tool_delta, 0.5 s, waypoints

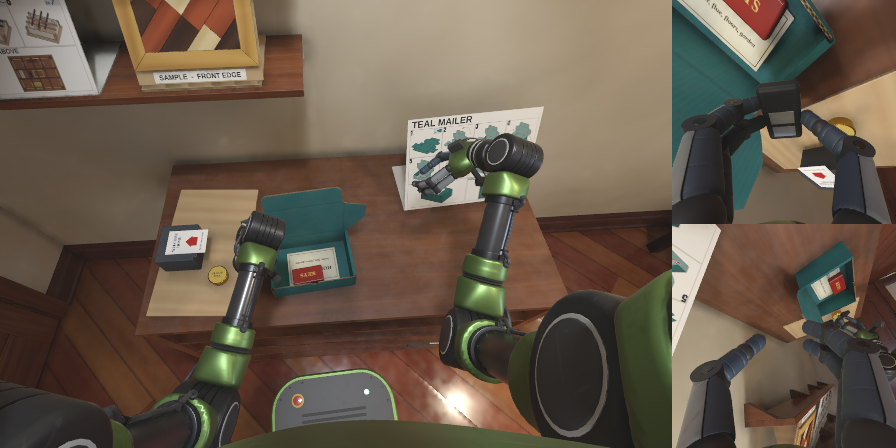R 215 655 503, -61 78 12, -35 -13 -93, 40, tips 0 -29 146, 12 28 147, -12 28 147. L -204 835 359, -3 93 36, -68 25 -69, 38, tips 0 26 145, 12 -32 146, -12 -26 146. Base. Camera 956, 0 87 49, 100 0 0

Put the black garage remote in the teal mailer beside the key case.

R500500500500500500499t500501500i500500500m500500500 L537421515490524587485t500481494i500513497m500518494 B500500500
